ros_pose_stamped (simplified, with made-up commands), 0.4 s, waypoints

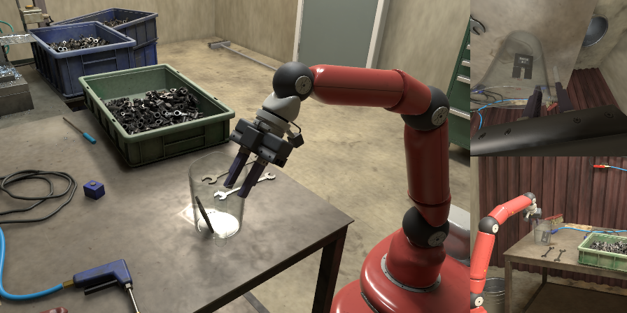R 614 -133 909, 59 3 -81, -14 99 -6, 28. Camera 1005 372 1359, -52 -68 -51, -80 60 2
pose: {position: {x: 0.6138, y: -0.1332, z: 0.9093}, orientation: {x: -0.077, y: 0.947, z: -0.008, w: 0.311}}
gripper: {position: 0.0275}

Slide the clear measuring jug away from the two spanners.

pose: {position: {x: 0.6139, y: -0.1324, z: 0.9085}, orientation: {x: -0.077, y: 0.947, z: -0.008, w: 0.311}}
gripper: {position: 0.0000}
